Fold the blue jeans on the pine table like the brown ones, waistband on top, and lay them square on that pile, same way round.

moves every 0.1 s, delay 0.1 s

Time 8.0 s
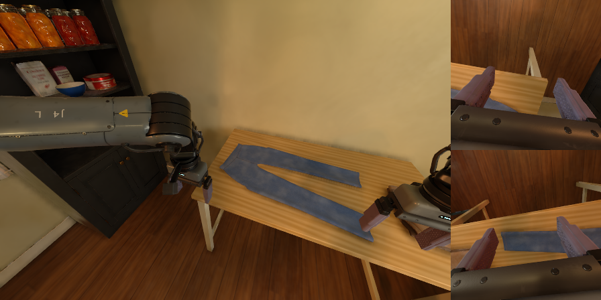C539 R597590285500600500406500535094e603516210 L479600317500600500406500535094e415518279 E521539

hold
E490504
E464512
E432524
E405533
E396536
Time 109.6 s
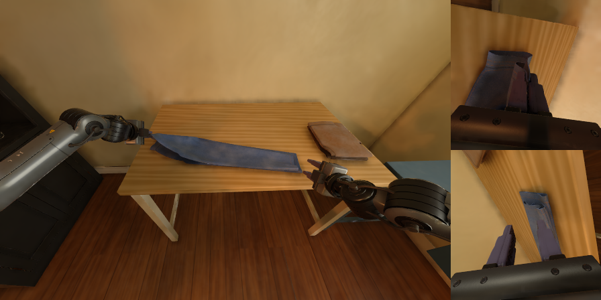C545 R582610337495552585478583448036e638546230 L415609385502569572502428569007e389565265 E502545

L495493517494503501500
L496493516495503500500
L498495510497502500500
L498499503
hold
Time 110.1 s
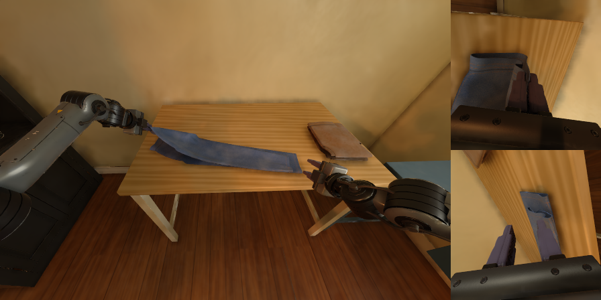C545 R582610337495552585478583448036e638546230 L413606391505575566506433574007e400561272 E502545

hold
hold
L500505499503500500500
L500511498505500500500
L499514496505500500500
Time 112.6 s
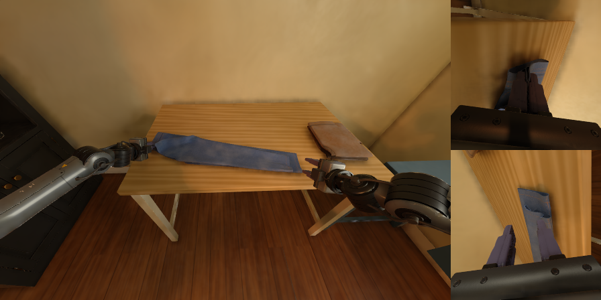C545 R581611340489557581495581442037e639549231 L413626384507553584504415553007e379578256 E502545

R496502508494487491503e497502508
R496502508494487490500e496503510
R497502508494487490500e495502511
R497502507495487491500e494501512
R497502507495487491503e493501513
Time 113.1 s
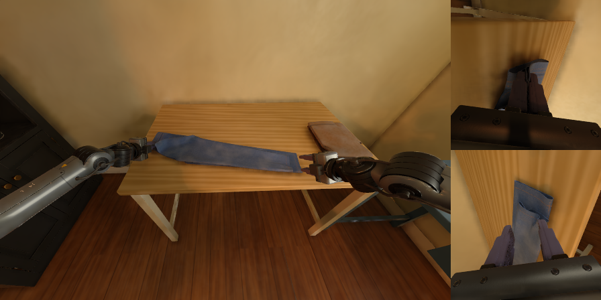C545 R579612344481568571524573436040e636550236 L413626384507553584504415553007e379578256 E502545

R497503507494487491500
R497503507494487491500
R498502507495487490500
R498502507495487490500
R498502507494487491500
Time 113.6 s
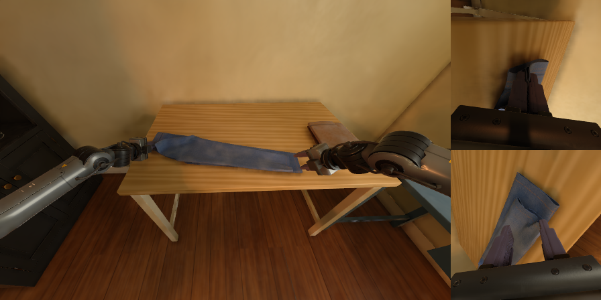C545 R577613348479579558553559439043e630546244 L413626384507553584504415553007e379578256 E502545

R498502508494487491503
R498502508494487490500
R498502507494487490500
R498503508495487490500e480496518
R498505509495487491500e478498519
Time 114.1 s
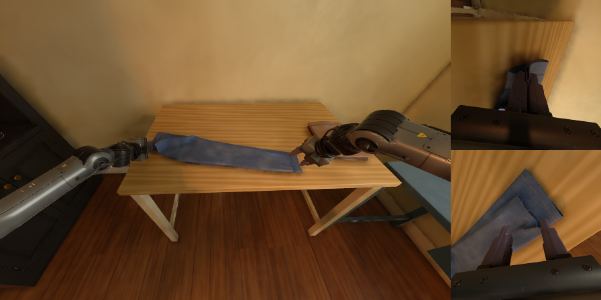C545 R576615352481588543576541450046e619542254 L413626384506553584504415553007e379578256 E502545

R498506509494487491500e474496520
R498505509494487490500e473498520
R498504509495487490500e473502520
R498505509495487490500e470502520
R499505509494488490500e467502519
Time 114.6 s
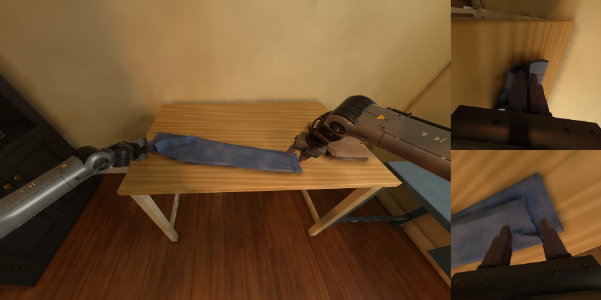C545 R575618357489595530593521468046e604541265 L413626384506553584504415553007e379578256 E502545

R499504509494488490500e465506520
R499505509494487491500e463509519
R499505509495487491500e461509518
R499503507496490492500e466509514
R499503505497493495500
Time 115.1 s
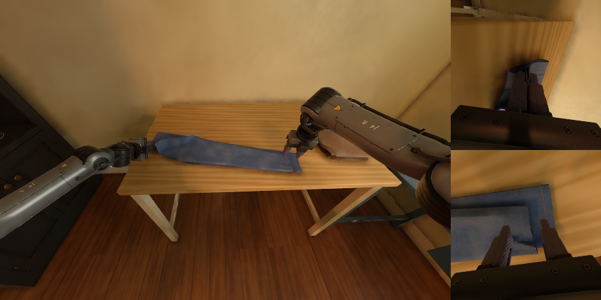C545 R574620362499598518599503489046e584546274 L413626384507553584504415553007e379578256 E502545

R500505503
R500507502500499499500
R501510501
R501514502
R500515502
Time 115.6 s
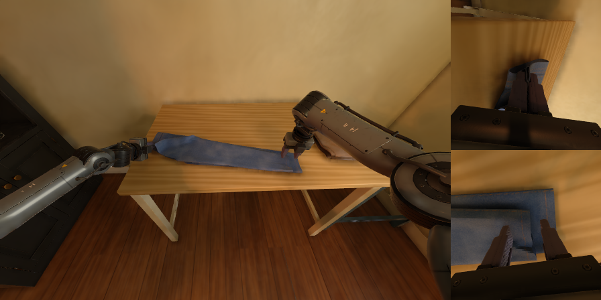C545 R574625363501598517600500493046e582549276 L413626384507553584504415553007e379578256 E502545

R500515501
R500511501
R500508501
hold
R500501500
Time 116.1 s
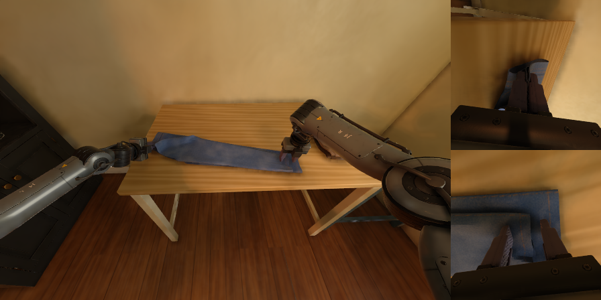C545 R574630363501598517600500493046e582552277 L413626384507553584504415553007e379578256 E502545

hold
hold
R502500500
R504501500
R506501499
R508500499
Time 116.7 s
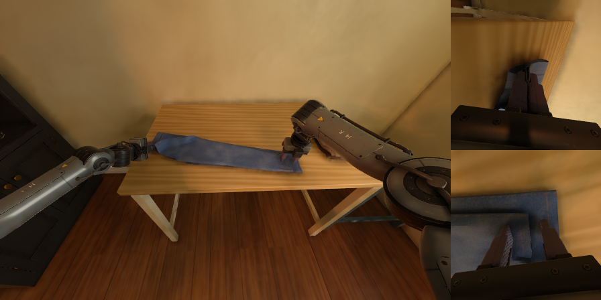C545 R576630363501598517600500493046e583552276 L413626384507553584504415553007e379578256 E502545

R508500499
R508500499
R507500500
R506500500
hold
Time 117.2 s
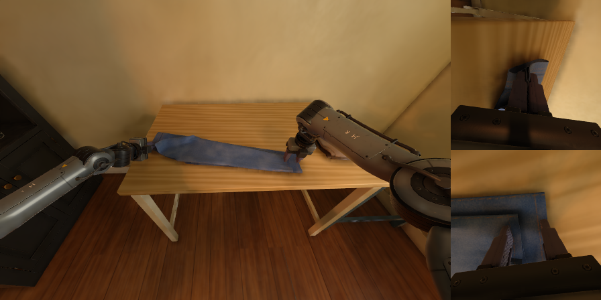C545 R580630363501598517600500493046e585552276 L413626384507553584504415553007e379578256 E502545

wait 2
R500501500
hold
R502501500
R503501500
R505501499
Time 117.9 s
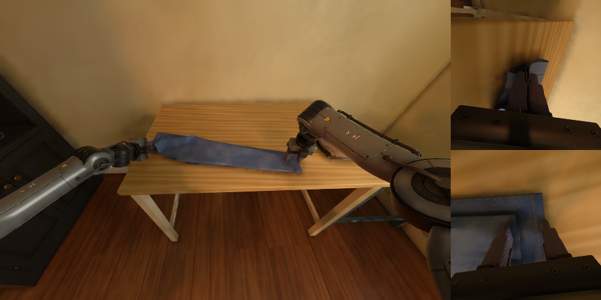C545 R580631363501598517600500493046e585552276 L413626384507553584504415553007e379578256 E502545

R506500499
R506500499
R505501499
R503501500
hold
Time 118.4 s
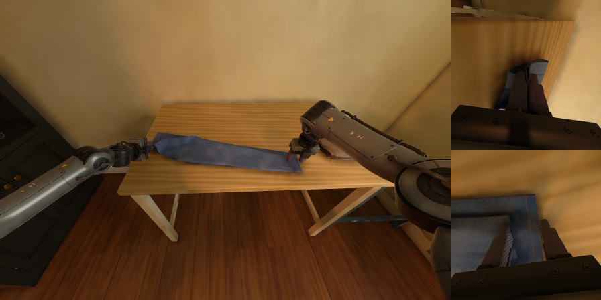C545 R583631363501598517600500493046e587552275 L413626384507553584504415553007e379578256 E502545

hold
hold
R501497500
R499493500
R493491501
R487492501
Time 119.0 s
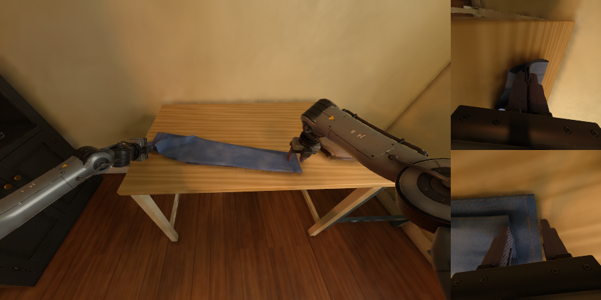C545 R582628363501598517600500493046e585551276 L413626384507553584504415553007e379578256 E502545

R483495501
R482500502
R487505501
R492508500
R496509500
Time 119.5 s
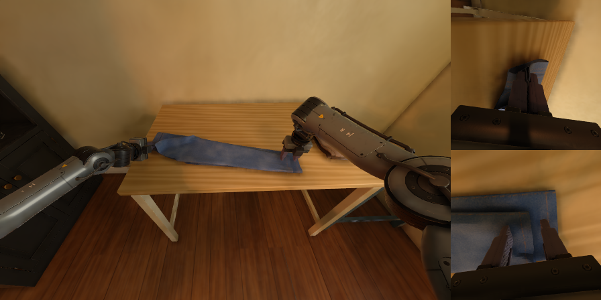C545 R574629363501598517600500493046e582551276 L413626384507553584504415553007e379578256 E502545

R498508501
hold
R500501500
hold
hold
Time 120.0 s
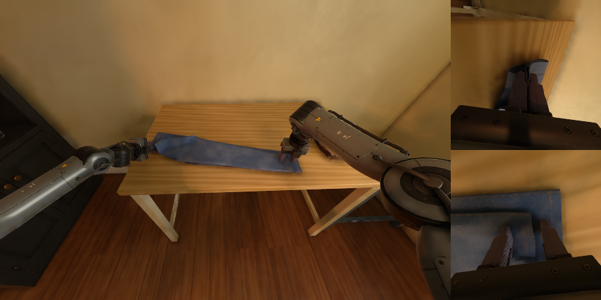C545 R574631363501598517600500493046e582553277 L413626384507553584504415553007e379578256 E502545

R502501500
R503501499
R505501499
R508501499
R509501499
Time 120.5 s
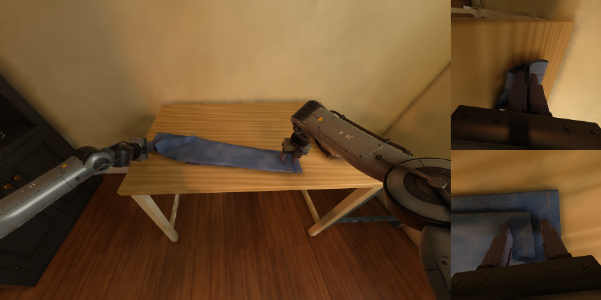C545 R575631363501598517600501493046e583553276 L413626384507553584504415553007e379578256 E502545

R508501499
R507501499
R506501499
hold
hold
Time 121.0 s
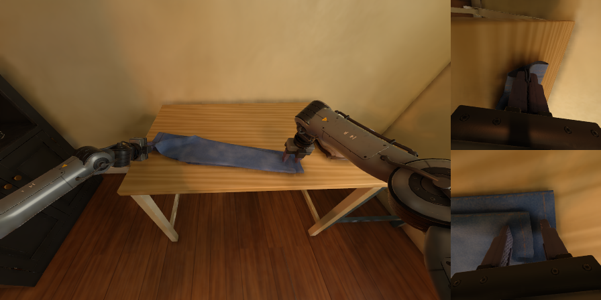C545 R578631363500598518600501493046e584552276 L413626384507553584504415553007e379578256 E502545

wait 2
R500501500500500499496
R498501500
R497501500
R497501500500500500496
R497501500
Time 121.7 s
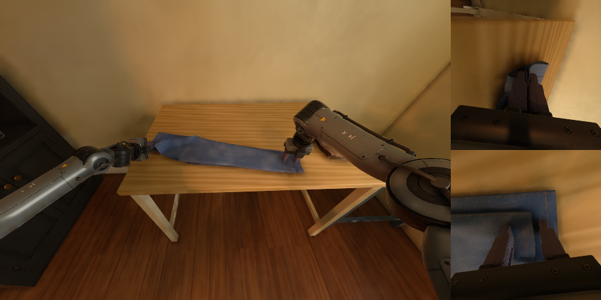C545 R577631363501598518600500493039e584553276 L413626384507553584504415553007e379578256 E502545

R497501500500500500496
R496501500
R496501500500500499496
R496501500
R496501500500500500496
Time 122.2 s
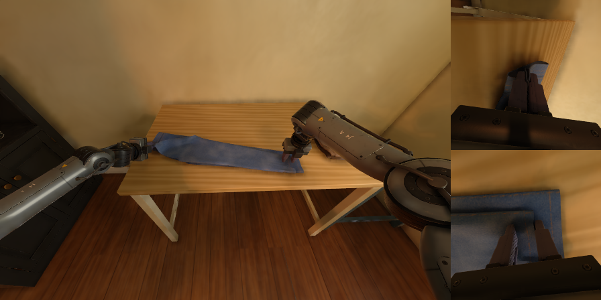C545 R575631363501598518600500493031e582553277 L413626384507553584504415553007e379578256 E502545

R496501500
R496501499500500500496
R496501500
R497502500500500500496
R497502500
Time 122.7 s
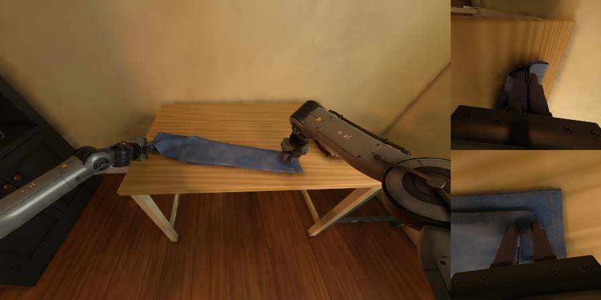C545 R573631363501598518600500493019e582553277 L413626384507553584504415553007e379578256 E502545

R499501500499500500496
hold
R499501499500500500496
hold
R500501500500500500497
